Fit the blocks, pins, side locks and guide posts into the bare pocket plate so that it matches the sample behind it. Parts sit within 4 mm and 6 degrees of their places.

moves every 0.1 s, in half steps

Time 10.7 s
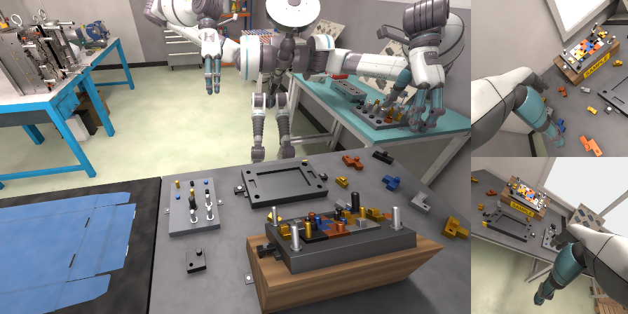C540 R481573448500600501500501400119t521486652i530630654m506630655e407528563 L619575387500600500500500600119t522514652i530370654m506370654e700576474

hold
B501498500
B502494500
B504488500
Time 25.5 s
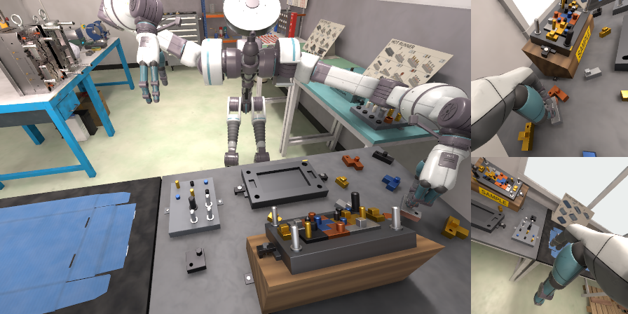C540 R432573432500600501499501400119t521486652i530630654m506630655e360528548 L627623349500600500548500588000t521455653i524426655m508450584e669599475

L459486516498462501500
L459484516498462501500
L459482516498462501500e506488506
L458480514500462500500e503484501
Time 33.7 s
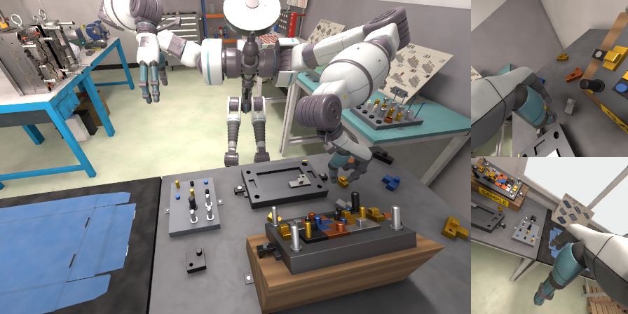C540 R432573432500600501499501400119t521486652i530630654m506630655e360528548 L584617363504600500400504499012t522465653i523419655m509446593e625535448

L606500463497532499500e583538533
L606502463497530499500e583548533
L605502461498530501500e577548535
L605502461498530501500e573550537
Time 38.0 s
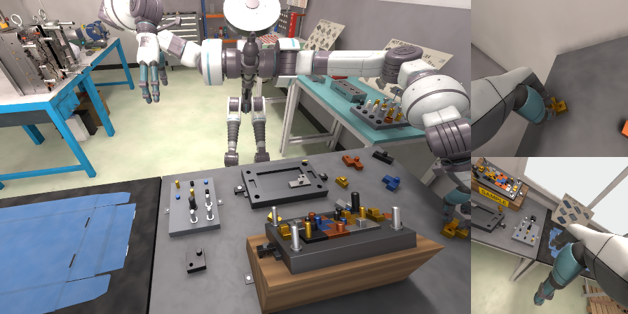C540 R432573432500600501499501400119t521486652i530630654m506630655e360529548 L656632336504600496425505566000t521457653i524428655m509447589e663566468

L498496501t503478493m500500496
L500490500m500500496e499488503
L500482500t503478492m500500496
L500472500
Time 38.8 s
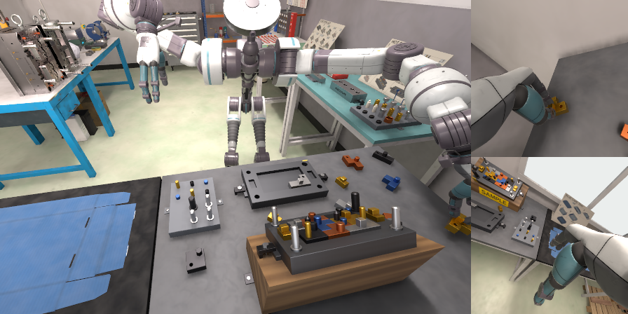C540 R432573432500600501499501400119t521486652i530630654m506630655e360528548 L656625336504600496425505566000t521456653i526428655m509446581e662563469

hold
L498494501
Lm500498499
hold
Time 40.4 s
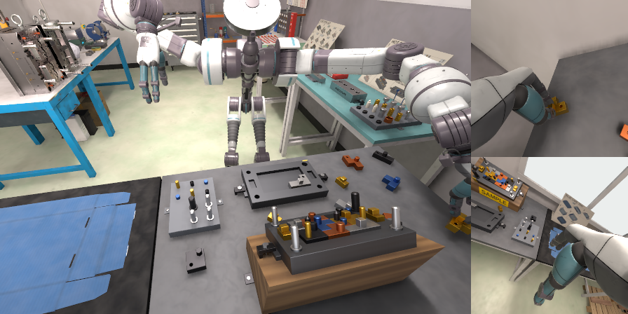C540 R432573432500600501499501400119t521486652i530630654m506630655e360528548 L656625336504600496425505566000t521456653i526428655m508449583e662563469

L468462517500504500500
L449446525498506501500e508478516
L437442532500508500500e506472519
L425442536500510500500e506474517
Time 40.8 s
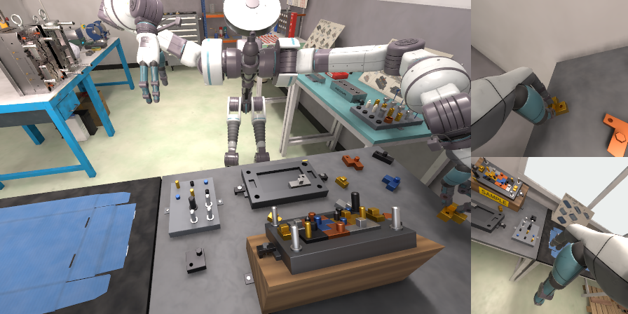C540 R432573432500600501499501400119t521486652i530630654m506630655e360528548 L646616341504600496428506569000t521456653i526427655m508449583e664559472

L417448541500512500500e505476515
L410464545500512500500e506492511
L404476547502512499500e506508506
L402488548502512499500e503506501
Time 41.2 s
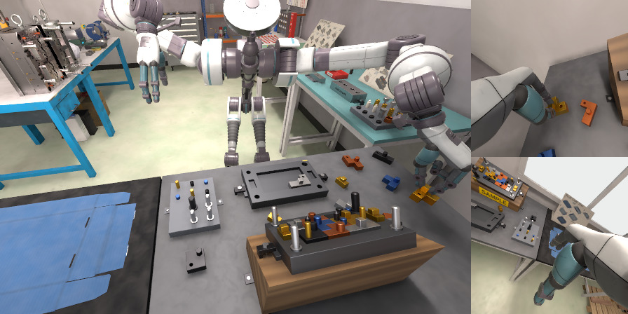C540 R432573432500600501499501400119t521486652i530630654m506630655e360528548 L628608350504600495434507575000t521456653i526427655m508449583e665557474

L399492546500512500500e497496497
L398496549500512500500e494490496
L398498549503512501500e491488492
L400498548503514501500e488488489
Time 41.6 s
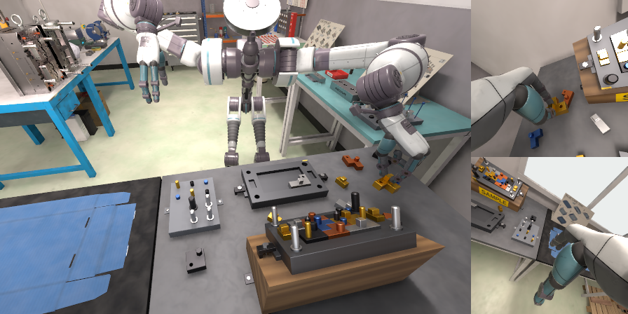C540 R432573432500600501499501400119t521486652i530630654m506630655e360528548 L607608360504600494441507580000t521456653i526427655m508449583e664556474

L400498548501514502500e485488486
L400498548500512500500e482484483
L400498548500512500500e478486478
L398498549502512499500e475484475
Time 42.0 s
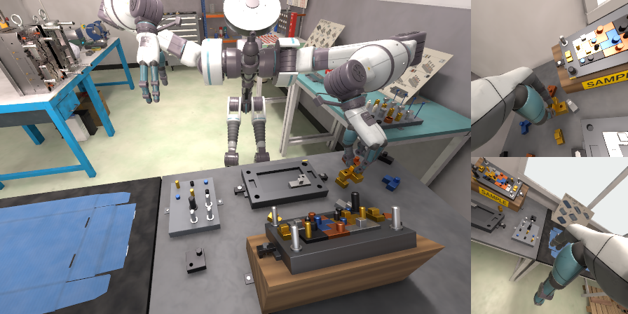C540 R432573432500600501499501400119t521486652i530630654m506630655e360528548 L586608370504600493449508585000t521456653i526427655m508449583e661553470

L400502548503512501500e469486470
L402508548501512502500e469488470
L408518546500512500500e468492468
L415526541500512500500e466494467
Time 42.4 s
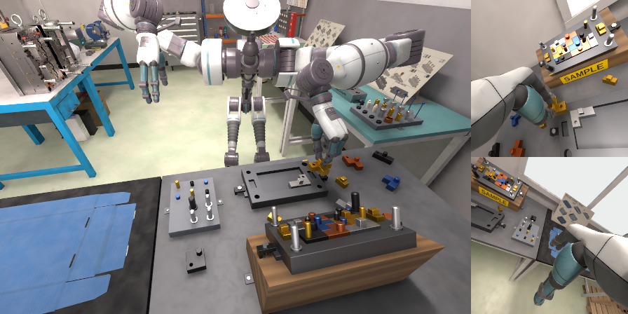C540 R432573432500600501499501400119t521486652i530630654m506630655e360528548 L566610380503600493456508590000t521456653i526428655m508449583e654551464

L425530536500510500500e468498468
L444530527501508502500e475504475
L460524520e481504481
L479516511e485500488
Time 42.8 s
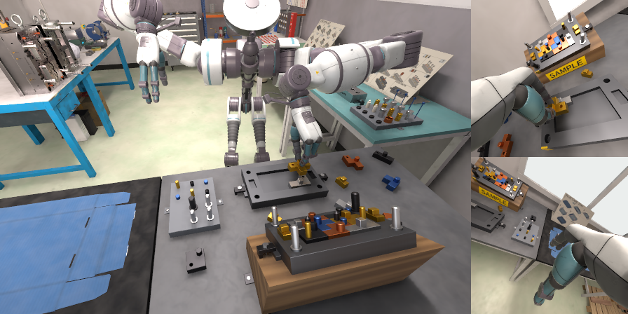C540 R432573432500600501499501400119t521486652i530630654m506630655e360528548 L553616386503600492461508592000t521456653i526428655m508449583e648551458

L489508506500502500500e494502494
hold
L499498503
hold
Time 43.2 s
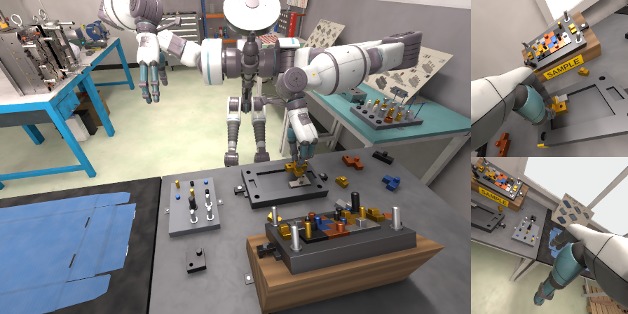C540 R432573432500600501499501400119t521486652i530630654m506630655e360528548 L552618387503600492462508592000t521456653i526428655m508449583e647551457

hold
hold
L500502500
L498508501497498499500
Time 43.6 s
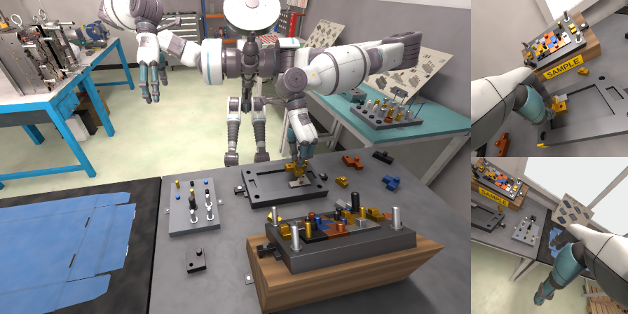C540 R432573432500600501499501400119t521486652i530630654m506630655e360528548 L551618387503600492462508592000t521456653i526428655m508449583e648551457

L498514501
L498516501499500498500
L500514500
L500512500
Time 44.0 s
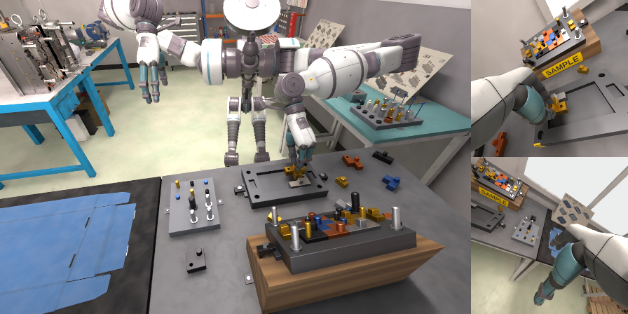C540 R432573432500600501499501400119t521486652i530630654m506630655e360528548 L551622387504600492462509592000t521456653i526428655m508449583e647553456

L501512502
L499512503
L500510500e495500497
L499510498e497498499
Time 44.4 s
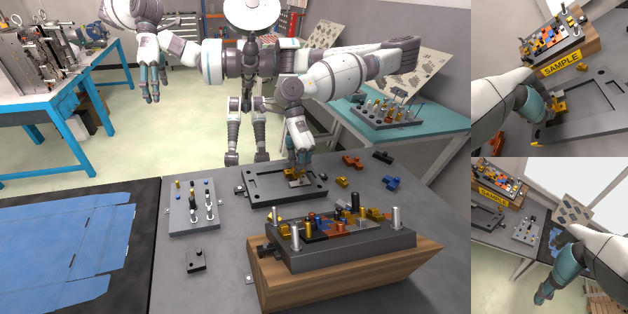C540 R432573432500600501499501400119t521486652i530630654m506630655e360528548 L551625387504600492462509592000t521456653i526428655m508449583e647554455

L502508499
L502510499
L502506499
L502504499
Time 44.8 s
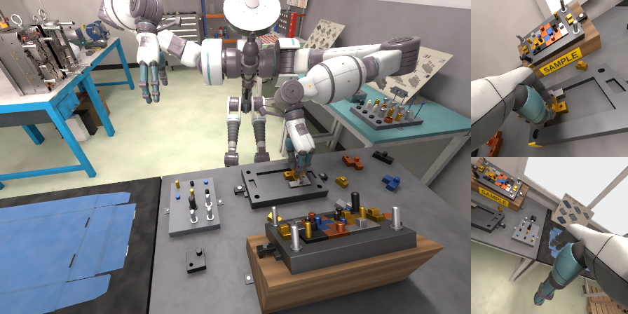C540 R432573432500600501499501400119t521486652i530630654m506630655e360528548 L552627386504600492462509592000t521456653i526428655m508449583e647555455

hold
L501500502
hold
L500498500
hold
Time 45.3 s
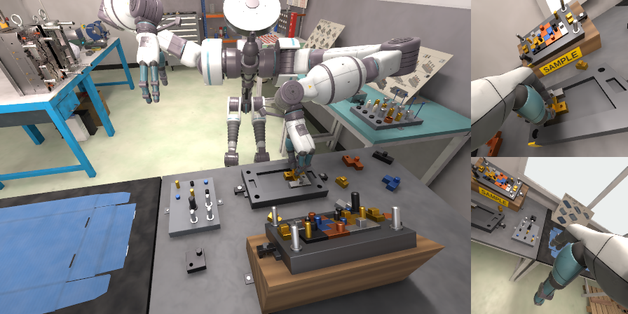C540 R432573432500600501499501400119t521486652i530630654m506630655e360528548 L552628386504600492462509592000t521456653i526428655m508449583e647555455

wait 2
L500498500t501489497i501511496m500501501
Lt500501500i500501500m500501500
Li500499500m500499500
Lm500499499
Lt501500500i500500499
Lt500501500i500499500
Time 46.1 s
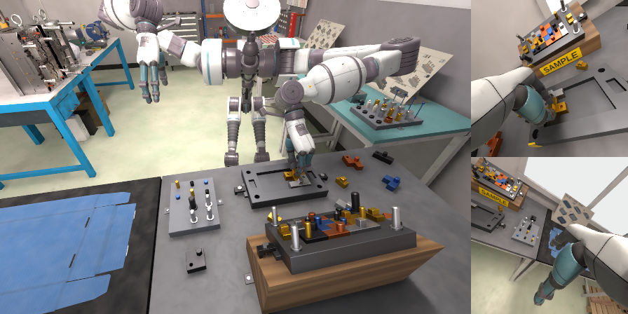C540 R432573432500600501499501400119t521486652i530630654m506630655e360528548 L552627386504600492462509592001t521459653i526425655m508449583e647555455

Lt500505500i499495500m500500501
Lt500507500i498493500m500499505
Lt501505500i498495500m501498507
Lt501502500m501500503
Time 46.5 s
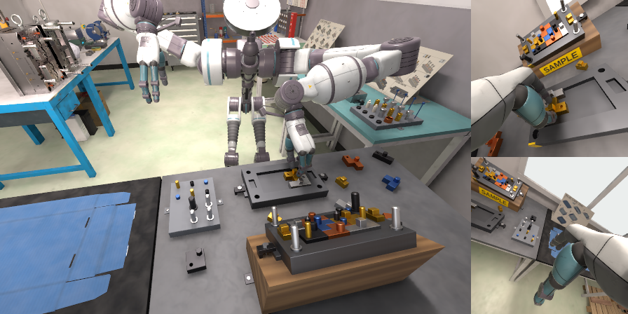C540 R432573432500600501499501400119t521486652i530630654m506630655e360528548 L552627386504600492462509592011t521465653i524419655m508448588e647555455

Li499500500m500498505
hold
L500498500m500498504
L500496500
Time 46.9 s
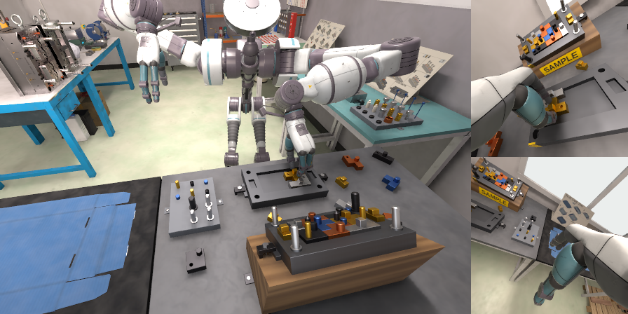C540 R432573432500600501499501400119t521486652i530630654m506630655e360528548 L552627386504600492462509592012t521465653i523419655m508446592e647555455

L502486499
L505476496500498500500
L511466490500494500500
L521464480503492501500e503482509
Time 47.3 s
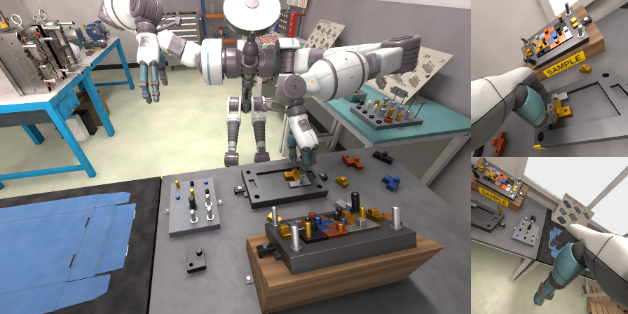C540 R432573432500600501499501400119t521486652i530630654m506630655e360528548 L553622385504600492459509591012t521465653i523419655m509446593e647554456

L535466465503488501500e506484511
L549474452503482503500e505490509
L561482442505476503500
L569490435505474503500
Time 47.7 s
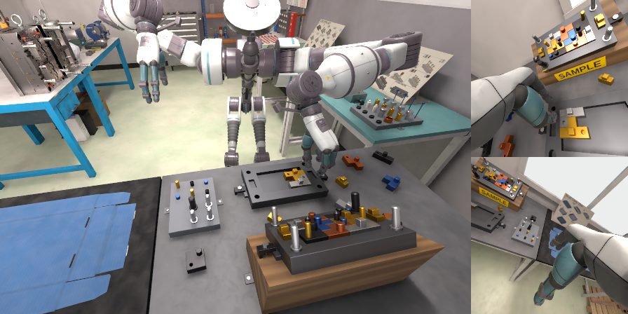C540 R432573432500600501499501400119t521486652i530630654m506630655e360528548 L564617375503600496447505585012t521465653i523419655m509446593e648552458

L574498431505472503500
L576502430504472505500e501510497
L571510434504474505500e496508493
L563520441503476503500e495512491
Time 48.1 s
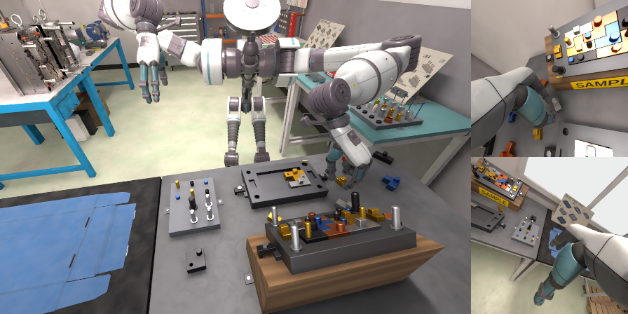C540 R432573432500600501499501400119t521486652i530630654m506630655e360528548 L579618361499600500431499573012t521465653i523419655m509446593e648554457

L551528451501480502500
L540536461501486502500
L527536474500492500500
L515532487500494500500
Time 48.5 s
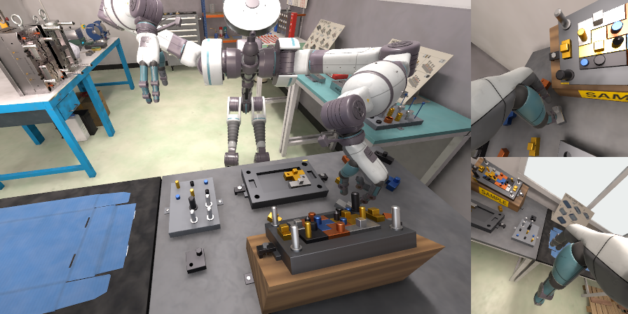C540 R432573432500600501499501400119t521486652i530630654m506630655e360528548 L587625353498600501425497566012t521465653i523419655m509446593e647558455

L505522496
L502514499
hold
L500502500
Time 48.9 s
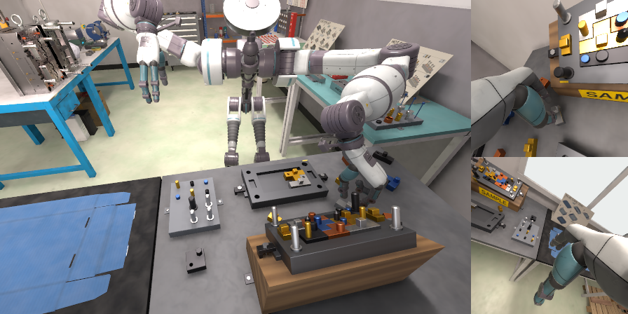C540 R432573432500600501499501400119t521486652i530630654m506630655e360528548 L587627353498600501424498565012t521465653i523419655m509446593e647560454

hold
hold
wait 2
L500508500
L500518500e500500500
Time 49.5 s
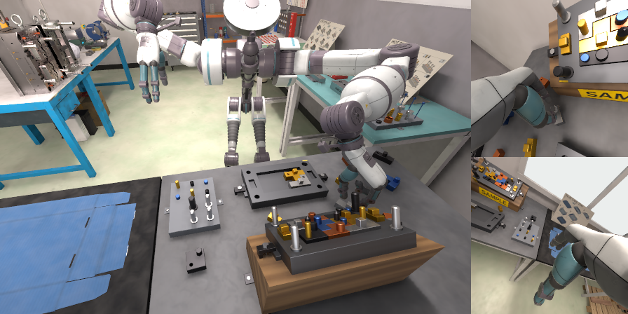C540 R432573432500600501499501400119t521486652i530630654m506630655e360528548 L587628353498600501424498565012t521465653i523419655m509446593e647560454

L501522502
L500518500
L500516500
L500510500
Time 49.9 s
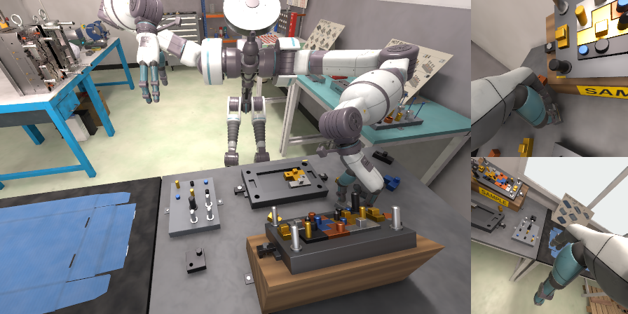C540 R432573432500600501499501400119t521486652i530630654m506630655e360528548 L587632353498600501424498565012t521465653i523419655m509446593e647561454

L500506500
hold
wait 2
Lt500497500i501505500
L500498500t500496500i501506500
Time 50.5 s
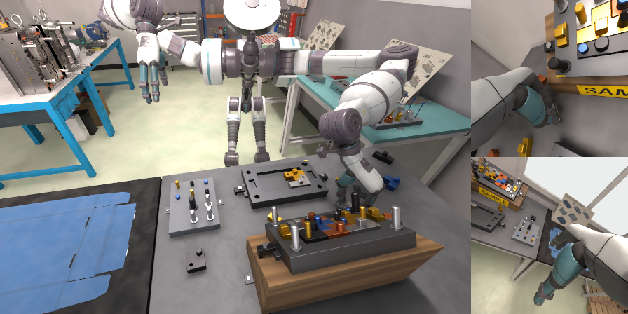C540 R432573432500600501499501400119t521486652i530630654m506630655e360528548 L587633353498600501424498565011t521464653i523420655m509446593e647562454

Lt500496500i501507500
Lt500496500i501506500
Lt500496500i500502499
Lt500496500
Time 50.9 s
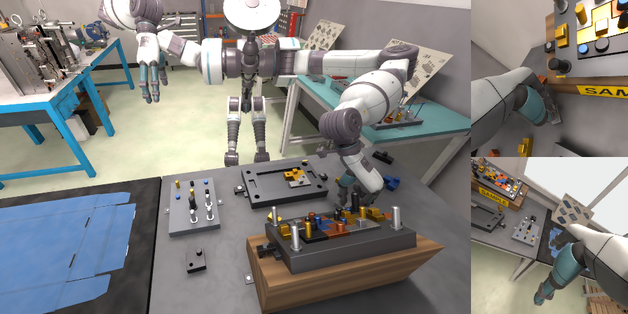C540 R432573432500600501499501400119t521486652i530630654m506630655e360528548 L587632353498600501424498565003t522460653i524426656m509446593e647562454

Lt500497499i500506498
Lt501489497i502515496m500500497
Lt502482493i504523492m500501496
Lt502479493i504523492
